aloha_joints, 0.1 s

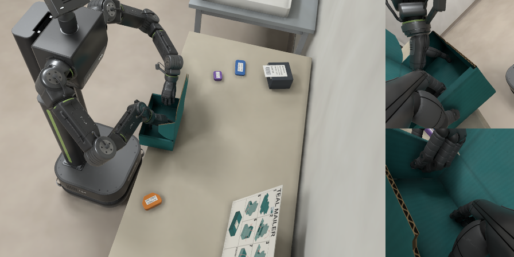R joints 60 30 -104 112 16 -59 73, 412 -1 813, 2 1 -100, 85 53 2, 81, tips 14 -7 103, 18 88 105, 3 91 105, -11 90 102, -24 88 86. L joints 24 47 -46 113 71 -66 -40, 391 128 846, 0 4 -100, -10 99 4, 4, tips 13 -34 103, 18 -49 105, 4 -50 104, -10 -50 101, -23 -49 92. Torso joints 764. Base. Camera 794 -928 2373, -13 52 -84, 95 32 6
[0.428, 0.816, -0.810, 1.969, 1.232, -1.153, -0.702, 0.05, 0.013, -0.034, 0.103, 0.018, -0.049, 0.105, 0.004, -0.050, 0.104, -0.010, -0.050, 0.101, -0.023, -0.049, 0.092, 1.051, 0.532, -1.813, 1.955, 0.285, -1.025, 1.279, 1.00, 0.014, -0.007, 0.103, 0.018, 0.088, 0.105, 0.003, 0.091, 0.105, -0.011, 0.090, 0.102, -0.024, 0.088, 0.086, 0.764, 0.000, 0.000, 0.000]

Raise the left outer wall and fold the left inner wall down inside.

[0.422, 0.805, -0.819, 1.941, 1.224, -1.144, -0.716, 0.01, 0.017, -0.063, 0.086, 0.017, -0.033, 0.097, 0.004, -0.043, 0.101, -0.010, -0.049, 0.101, -0.023, -0.046, 0.091, 1.050, 0.526, -1.817, 1.940, 0.305, -1.016, 1.272, 1.00, 0.016, -0.006, 0.103, 0.018, 0.089, 0.104, 0.004, 0.082, 0.107, -0.011, 0.091, 0.102, -0.024, 0.088, 0.086, 0.763, 0.000, 0.000, 0.000]
